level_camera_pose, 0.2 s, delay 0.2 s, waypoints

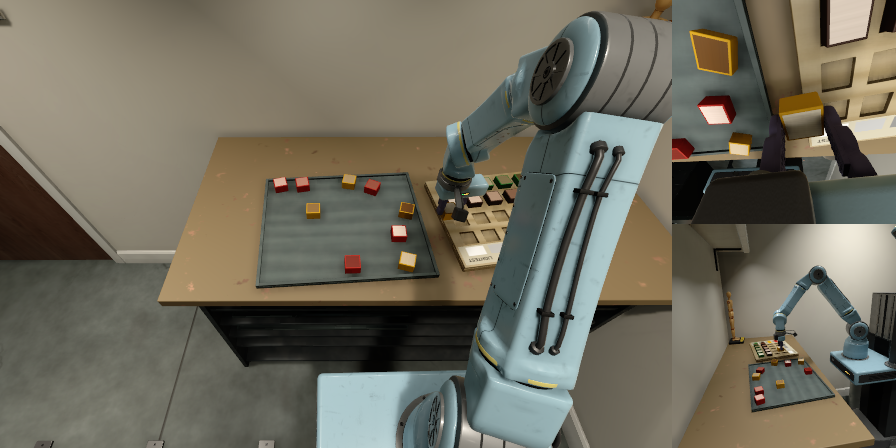R 255 576 514, 0 100 0, 99 0 16, 35. Base. Camera 662, 0 78 63, 100 0 0
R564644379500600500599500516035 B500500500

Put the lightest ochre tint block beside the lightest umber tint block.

R573646382501600500599499515000 B500499500
